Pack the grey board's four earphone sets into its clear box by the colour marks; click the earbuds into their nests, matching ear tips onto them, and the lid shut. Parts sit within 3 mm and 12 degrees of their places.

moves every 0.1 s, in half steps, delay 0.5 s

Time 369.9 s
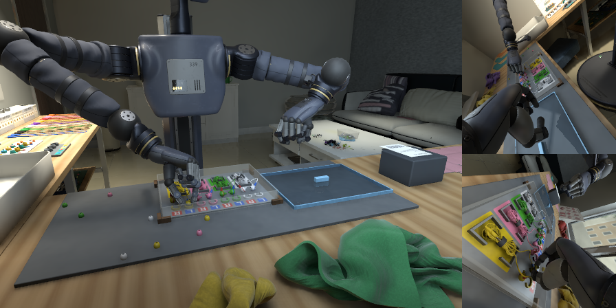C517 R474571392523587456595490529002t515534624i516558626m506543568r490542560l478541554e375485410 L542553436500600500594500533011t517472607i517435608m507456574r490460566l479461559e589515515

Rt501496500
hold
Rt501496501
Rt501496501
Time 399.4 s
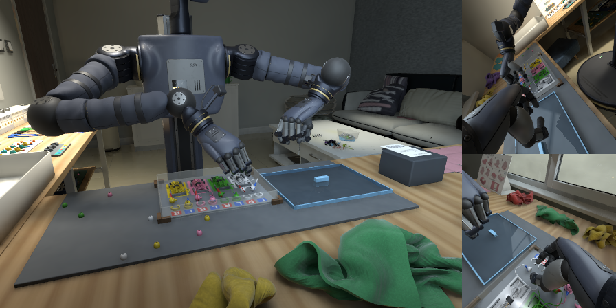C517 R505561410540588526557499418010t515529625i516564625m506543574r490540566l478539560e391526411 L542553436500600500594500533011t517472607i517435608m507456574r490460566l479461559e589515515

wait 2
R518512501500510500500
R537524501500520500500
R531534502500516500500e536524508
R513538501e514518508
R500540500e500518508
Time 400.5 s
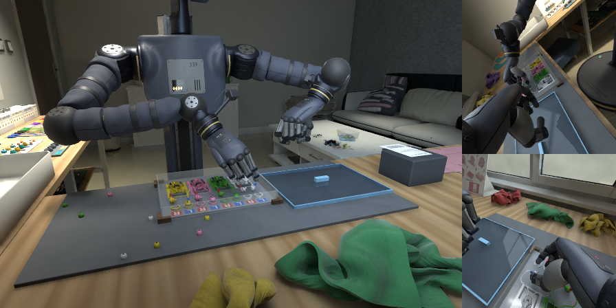C517 R511565411545587522542501409010t515529625i516564625m506543574r490540566l478539560e399532413 L542553436500600500594500533011t517472607i517435608m507456574r490460566l479461559e589515515

hold
hold
Rt500505500i500496500
hold
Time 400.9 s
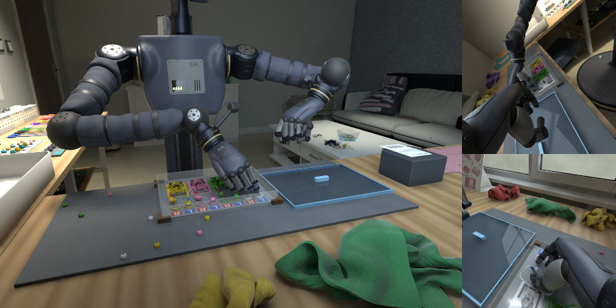C517 R511572410545587522542501409010t515529625i516564625m506543574r490540566l478539560e398536415 L542553436500600500594500533011t517472607i517435608m507456574r490460566l479461559e589515514

Rt500505500i500495500
Rt500505500i500495500
Rt500505500i500495500
Rt500504499i500497499m500500499r500500499
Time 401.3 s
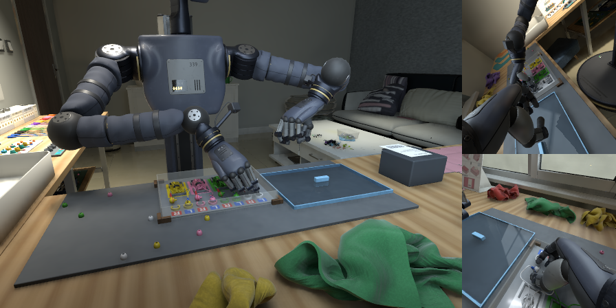C517 R511572410545587521541501409010t515529625i516564625m506543574r490540566l478539560e399536415 L542553436500600500594500533011t517472607i517435608m507456574r490460566l479461559e589515515

Rt500507497i501494497m500500497r500500497l501501498
hold
Rt501509498i502491498m500500497r500500497l501500497
Rm500500497r500500497l500500498
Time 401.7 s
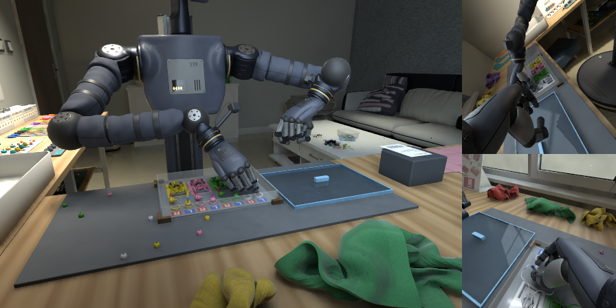C517 R511572410545587521541501409003t515534625i516560626m506543574r490540566l478539560e399536415 L542553436500600500594500533011t517472607i517435608m507456574r490460566l479461559e589515515

hold
Rm500500497r500500497l500500498
hold
Ri500492497m500500497r500501498l501501498
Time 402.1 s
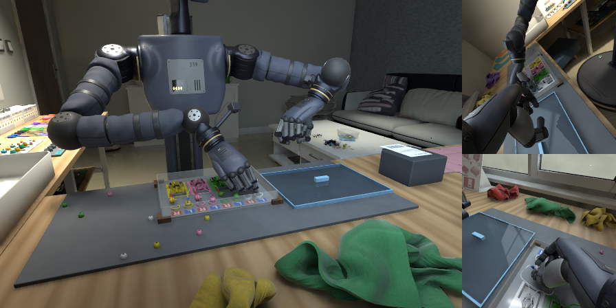C517 R511572410545587521541501409002t515535624i516559625m506544572r490540564l479540558e399536415 L542553436500600500594500533011t517472607i517435608m507456574r490460566l479461559e589515515

R500498500
R500494500497496503500
R504488498488482510500m500501499r500501498l500501499
R508484500478466521500
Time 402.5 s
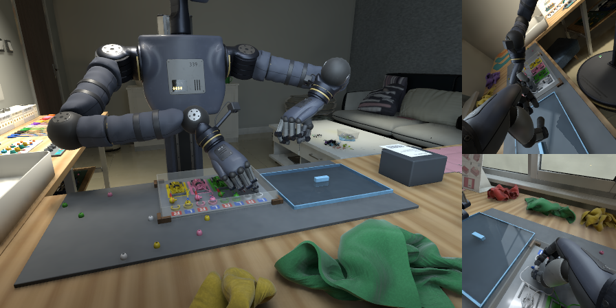C517 R511572410545587521541501409001t515535625i517559626m506544569r490540561l479540556e399536415 L542553436500600500594500533011t517472607i517435608m507456574r490460566l479461559e589515515

R511486500466448534500
R513490498455434540500e547418470
R513492495446428538500
R511496494442428531500
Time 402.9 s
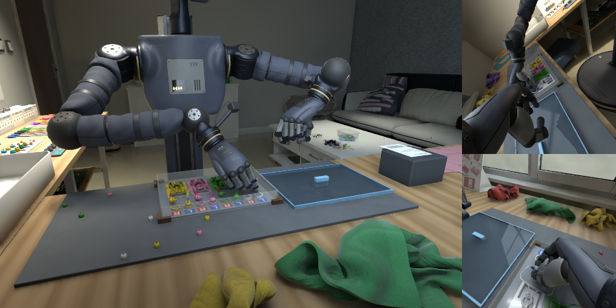C517 R511571410544587521542501409001t515535625i516558626m506544566r490541559l479541554e399535414 L542553436500600500594500533011t517472607i517435608m507456574r490460566l479461559e589515515

R510500493440428521500
R507502490444432514500
R505502491455448507500e500470494
R504502493470464503500
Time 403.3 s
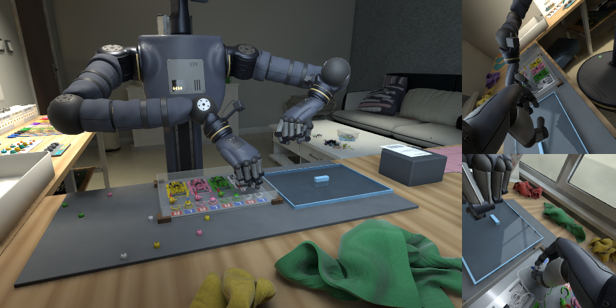C517 R513569410518598510572494431002t515535625i516558626m506545566r490542558l479541553e406522409 L542553436500600500594500533011t517472607i517435608m507456574r490460566l479461559e589515515

R501500499486482501500
R499502499
Rt502509497i501493498
hold
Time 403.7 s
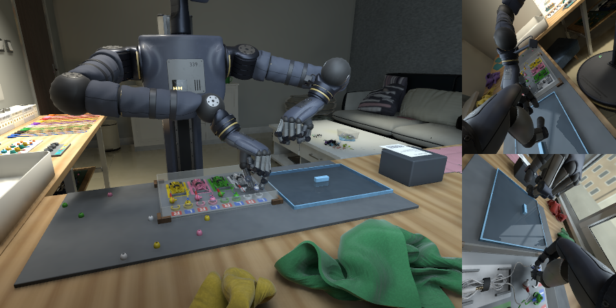C517 R514569407505596472598489481002t515535625i516558626m506545566r490542558l479541553e410512407 L542553436500600500594500533011t517472607i517435608m507456574r490460566l479461559e589515515

hold
hold
hold
R500508500503494500500
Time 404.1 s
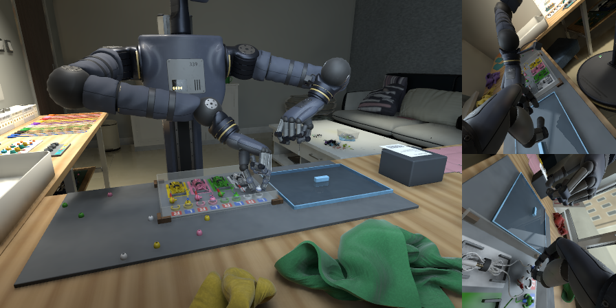C517 R515569405509591459599489499002t515535625i516558626m506545566r490542558l479541553e410509406 L542553436500600500594500533011t517472607i517435608m507456574r490460566l479461559e589515515

R500514500503490500500
R500512500503492500500
R500504500
hold
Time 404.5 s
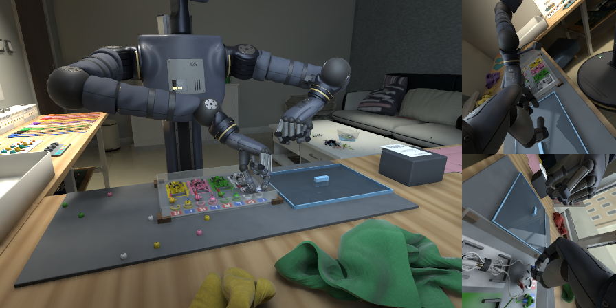C517 R515569405509591460599489498002t515535625i516559626m506545566r490542558l479541553e410509406 L542553436500600500594500533011t517472607i517435608m507456574r490460566l479461559e589515515

hold
Rt502506498i501494498
Rt500502500i500498500
Rt500499500i500501500
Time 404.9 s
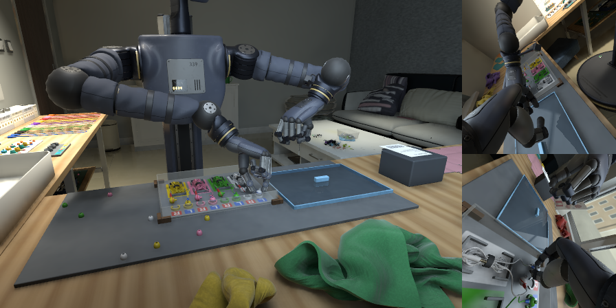C517 R515571405511592462599489503002t515535625i516559626m506545566r490542558l479541553e409510406 L542553436500600500594500533011t517472607i517435608m507456574r490460566l479461559e589515515

Rt500498500i500502500
Rt500497500i500503500
Rt500496500i499503500
Ri499503500
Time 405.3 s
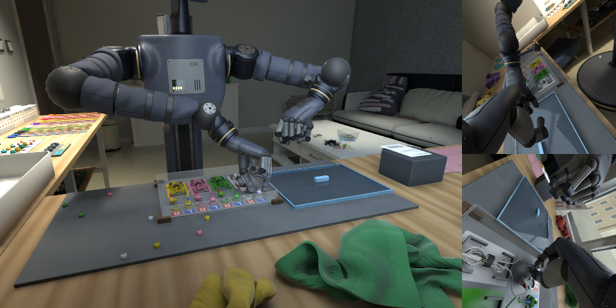C517 R515571405511592462599489503002t515535625i516559626m506545566r490542558l479541553e409509406 L542553436500600500594500533011t517472607i517435608m507456574r490460566l479461559e589515515

Ri499503500
Rt500497500i499504500
hold
hold
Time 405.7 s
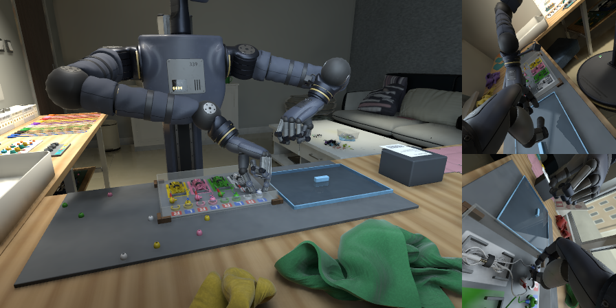C517 R515571405511592462599489503005t515533625i516561626m506545566r490542558l479541553e409509406 L542553436500600500594500533011t517472607i517435608m507456574r490460566l479461559e589515515

Rt500496500i499505500
Rt500496501
Ri499506501
Rt501500500i500501500m500499508r500498508l500498507
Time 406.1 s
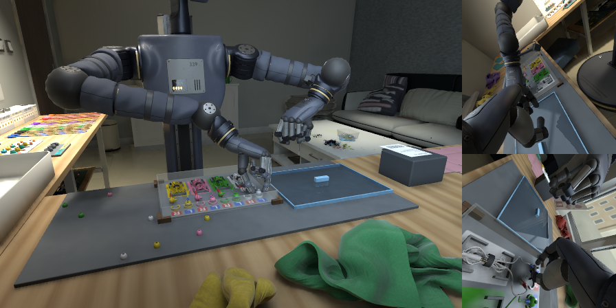C517 R515571405511592462599489503006t515532624i515561625m506545566r490542558l479541553e409509406 L542553436500600500594500533011t517472607i517435608m507456574r490460566l479461559e589515515

R500498500t501507498i501494498m500499507r500499506l500498505
R500482500t501513496i502487496m500499502r500500502l500499501
R500460500t501513496i502487496m500500497r500500497l501501498
R500448500t500506498i501494498r500500497l501501498
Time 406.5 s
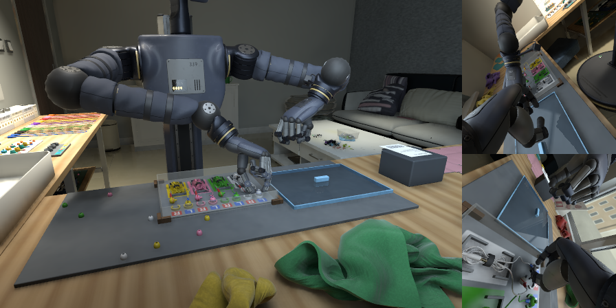C517 R515571405512592462599489503007t515532624i515562625m506545566r490542558l479541553e409509406 L541553436500600500594500533011t517472607i517435608m507456574r490460566l479461559e589515515

R500448500t499490503i498510503m500499504r500499503l501499503
R500468500m500500506r500499503l500499504
R500490500r500499503l500499503
Rr500500502
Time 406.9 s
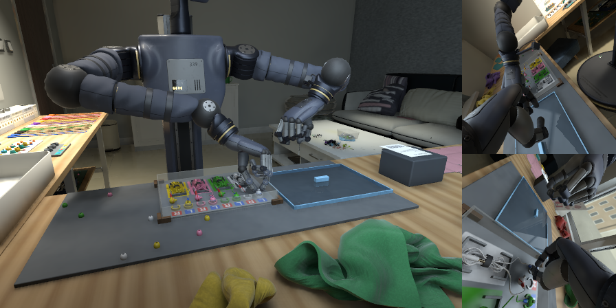C517 R515569405511592462599489503000t516540622i517554622m507544571r490541563l478540557e409508406 L542553436500600500594500533011t517472607i517435608m507456574r490460566l479461559e589515515

Rl500500501
hold
hold
R500500500499500499500
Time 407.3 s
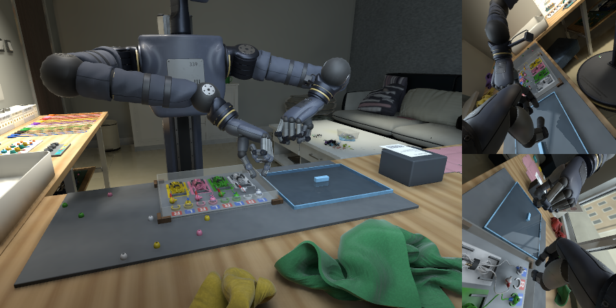C517 R515560405511592462599489503004t515533624i516561625m507543574r490540564l479539559e408502405 L542553436500600500594500533011t517472607i517435608m507456574r490460566l479461559e589515515

hold
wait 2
Rt500498500i500504501
Rt500487502i499516503
Rt500472502i499530502
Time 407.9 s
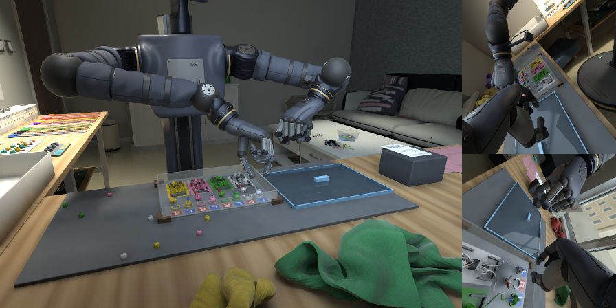C517 R515560405512592462599489503007t515531624i515562625m507544575r490540566l479539560e408503405 L542553436500600500594500533011t517472607i517435608m507456574r490460566l479461559e589515515

Rt500464500i500536498
Rt500469497i501527496
hold
hold
hold
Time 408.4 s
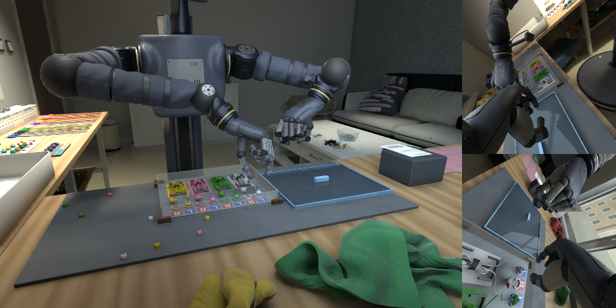C517 R515560405512592461599488503020t515524626i515573628m507544575r490540566l479539560e408503405 L542553436500600500594500533011t517472607i517435608m507456574r490460566l479461559e589515515

hold
hold
R499500499506518500500t500510502i499488502 L519500506
R497500500513538501500t500516501i499482498 L542500514
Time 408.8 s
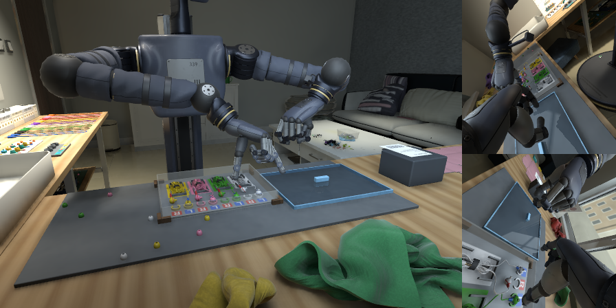C517 R515560405512592461599488503070t515489623i515605624m507544575r490540566l479539560e408503405 L542553436500600500594500533011t517472607i517435608m507456574r490460566l479461559e589515515

R497502500520560499500t500515499i500484496 L566500520
R496504499525578496500t500510494i500487487e543530510 L577500525
R493506496527588495500t500510488i501489485 L569500523
R491504495527590492500t501511485i502490489e546526512 L546500515
R490506493525588488500t501511488i502490495e540524513 L523500508
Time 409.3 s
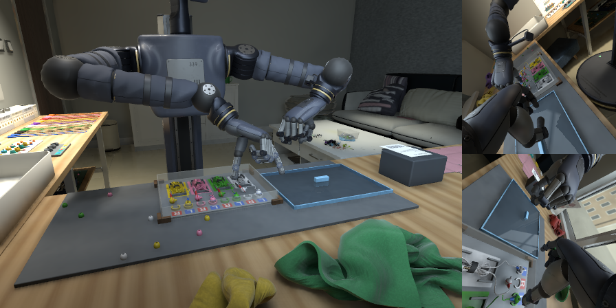C517 R515560405509593463599488494063t515493624i515599625m507544575r490540566l479539560e409504405 L544553436500600500594500533011t517472607i517435608m507456574r490460566l479461559e589515515

R488508495524584486500t501512493i501491499
R490512496518566489500t501509497i500494499
R494514497512544492500t501509499i500495500
R497510500504522496500t500502499i501495498m500500499r500501499l500500499
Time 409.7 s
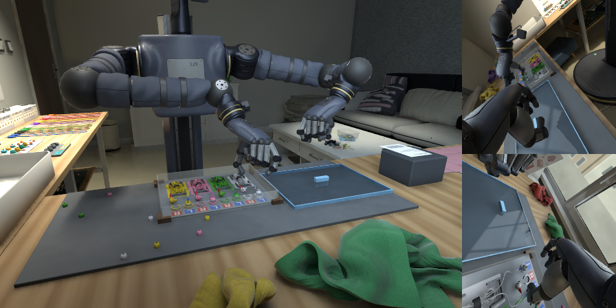C517 R513562405495598481579492440036t515510616i515578610m507544575r490540566l479539560e416510407 L559553441500600500594500533011t517472607i517435608m507456574r490460566l479461559e590511523

Rt500497500i500497500r500501500
Rt501500500
Rt501503500
Rl500500501
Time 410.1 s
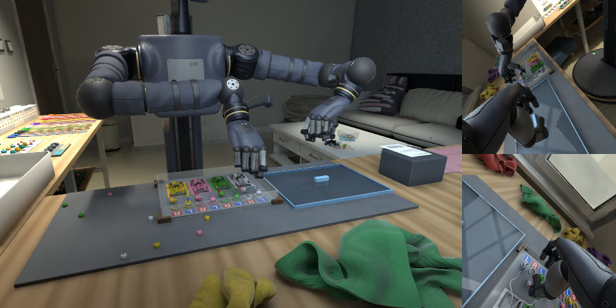C517 R511564405499600499536499407018t517524606i517569608m507544575r490540566l479539560e423516410 L561553442500600500594500533011t517472607i517435608m507456574r490460566l479461559e591511524

Rt500506498i501494498m500500499r500500499l501500500
Rt500512495i502488494m500500497r500500497l501500497
Rt500500501i500501501m499500501r500500501l501500500
Rl500500501
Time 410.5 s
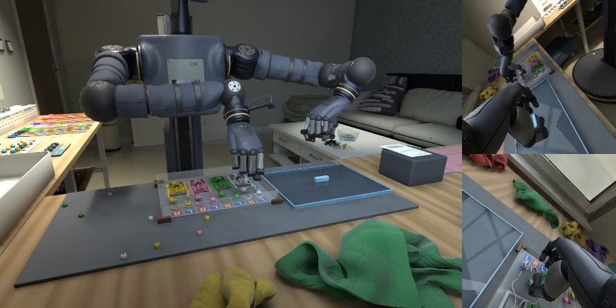C517 R511565405500600500530500405015t517525606i517565608m507544574r490541566l478539559e424518410 L560553442500600500594500533011t517472607i517435608m507456574r490460566l479461559e591511524

Rt500494503
R497500500
R479502499
R459508497
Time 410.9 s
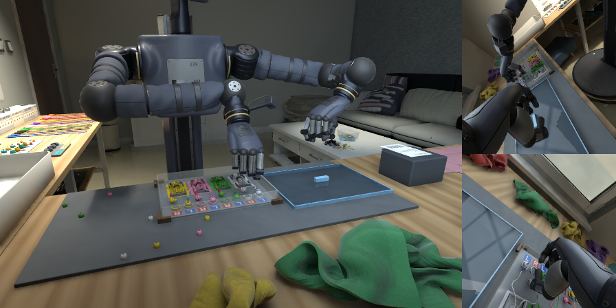C517 R511565405500600500530500405001t518534603i519557604m507544572r491541564l479539558e424518410 L560553442500600500594500533011t517472607i517435608m507456574r490460566l479461559e591511524

R446514497
R446522497e447506492
R466530499
R487534499
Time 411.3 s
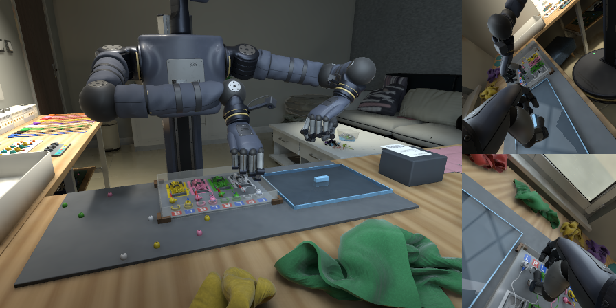C517 R510565405500600500530499405011t518529607i518565608m506544574r490541566l479539560e424518410 L561553442500600500594500533011t517472607i517435608m507456574r490460566l479461559e591511524

R499530501
R500524500
R499516501
Ri499502501
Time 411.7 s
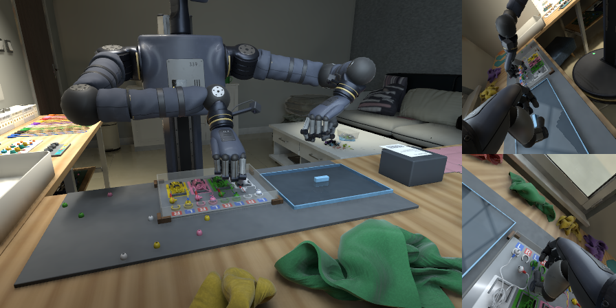C517 R500568404500600499530499405011t518529607i518565608m506544574r490541566l479539560e414519409 L560553442500600500594500533011t517472607i517435608m507456574r490460566l479461559e591511524

hold
Ri499502502
R499506501
R499488501i499502503
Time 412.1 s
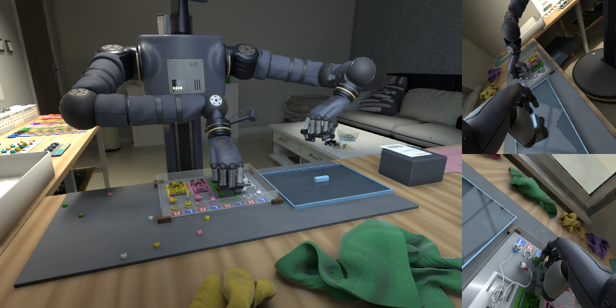C517 R499573404501600499530499405010t518529607i518564607m506544574r490541566l479539560e412522409 L560553442500600500594500533011t517472607i517435608m507456574r490460566l479461559e591511524

R496468499i499502503
R480458492
R457464488i500499499e456476489
R438486481e439484493
R433506479e431496499
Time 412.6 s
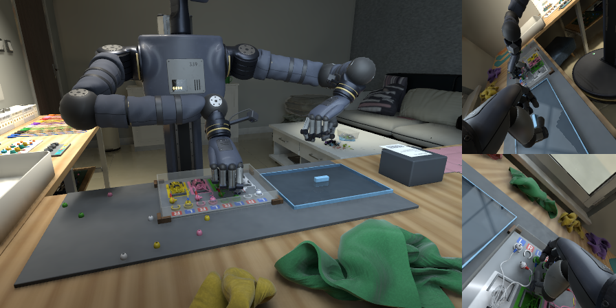C517 R499573404501600499530499405011t518529607i518565606m506544574r490541566l479539560e412522409 L560553442500600500594500533011t517472607i517435608m507456574r490460566l479461559e591511524

R456528486e453510503
R483538495e482516505
R500536500
R500526500
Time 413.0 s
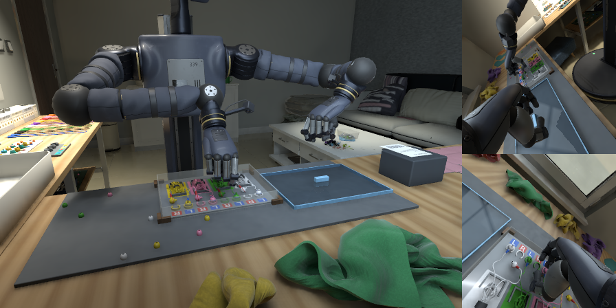C517 R495566403500600499530499405012t518529607i517567609m506544574r490541566l479539560e408518408 L561553442500600500594500533011t517472607i517435608m507456574r490460566l479461559e591511524

R500516500
hold
hold
Ri500501503
